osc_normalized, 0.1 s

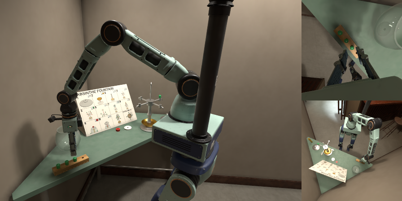R 487 267 97, 0 0 -100, 80 -60 0, 35. Base. Camera -226 706 658, 50 -80 -35, -84 -54 5

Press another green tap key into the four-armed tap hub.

[0.000, 0.000, 0.000, 0.000, 0.000, 0.000, 0.50, 0.000, 0.000, 0.000]
